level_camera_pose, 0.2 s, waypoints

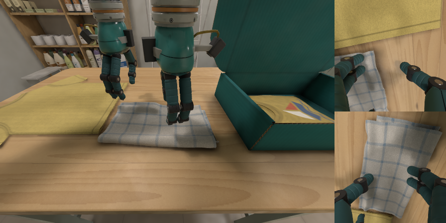R 8 153 203, -1 100 6, 23 6 -97, 59, tips 0 -39 146, 12 38 146, -12 38 147. L -118 151 309, 0 100 6, 24 -5 97, 63, tips 0 26 145, 12 -54 147, -12 -54 147. Base. Head 0 40. Camera 209, 0 64 77, 100 0 0
R502538301499600506523506403059t500500500i500500500m500500500 L470538327500600506524495597063t500500500i500500500m500500500 B500500500 E500500

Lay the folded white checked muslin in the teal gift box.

R502538301499600507524507403059i500501501 L470538327500600505525495597063
